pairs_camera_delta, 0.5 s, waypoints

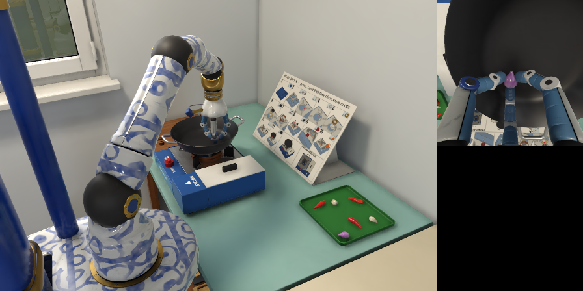R -10 -28 1235, 4 87 49, 7 -49 87, 18, tips 0 -16 146, 15 9 146, -15 9 146. Base. Camera 738, -5 -87 -50

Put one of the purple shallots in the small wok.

position x=+1 y=+18 z=+9 rotation rx=+0.3 ry=-0.1 rz=+0.0 grip=-15 thumb thumb_x=+0 thumb_y=+7 thumb_z=-3 index index_x=-8 index_y=-6 index_z=-4 middle middle_x=+8 middle_y=-5 middle_z=-4 | base forward=+0 left=+0 turn_left=+0.0
